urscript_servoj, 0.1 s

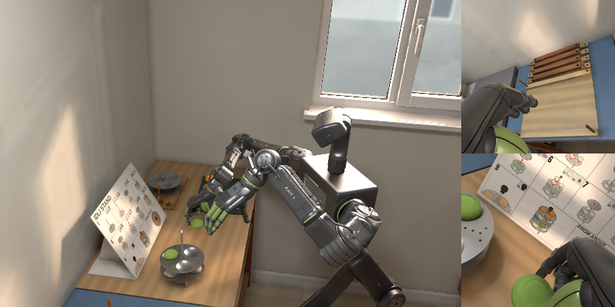R joints 79 65 -83 124 50 -73 84, 474 -244 115, 5 17 -98, 96 -29 -1, 30, tips 15 15 124, 15 77 125, 6 44 66, -10 41 59, -22 41 54. L joints 114 42 -69 92 81 -102 47, 502 202 423, 0 0 -100, -100 0 0, 96, tips 15 12 123, 21 -106 124, 4 -106 125, -13 -107 122, -28 -104 102. Torso joints 399. Base. Camera 869 1217 1194, -30 -84 -45, -94 33 3
servoj([1.3740, 1.1388, -1.4507, 2.1626, 0.8666, -1.2761, 1.4683]) # right
rq_move(174) # right
set_thumb([0.015, 0.015, 0.124]) # right
set_index([0.015, 0.077, 0.125]) # right
set_middle([0.006, 0.044, 0.066]) # right
set_ring([-0.010, 0.041, 0.059]) # right
set_little([-0.022, 0.041, 0.054]) # right
servoj([1.9963, 0.7246, -1.2099, 1.5990, 1.4089, -1.7876, 0.8281]) # left
rq_move(0) # left
set_thumb([0.015, 0.012, 0.123]) # left
set_index([0.021, -0.106, 0.124]) # left
set_middle([0.004, -0.106, 0.125]) # left
set_ring([-0.013, -0.107, 0.122]) # left
set_little([-0.028, -0.104, 0.102]) # left
set_torso([0.399])
set_base([0.000, 0.000, 0.0000])

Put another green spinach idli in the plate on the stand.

servoj([1.4141, 0.8925, -1.4684, 2.0811, 0.8281, -1.4633, 1.6724]) # right
rq_move(214) # right
set_thumb([0.015, 0.021, 0.124]) # right
set_index([0.015, 0.072, 0.125]) # right
set_ring([-0.010, 0.041, 0.060]) # right
set_little([-0.021, 0.040, 0.055]) # right
servoj([2.0002, 0.7226, -1.2082, 1.5944, 1.4110, -1.7911, 0.8260]) # left
set_torso([0.396])
set_base([0.000, 0.000, 0.0006])
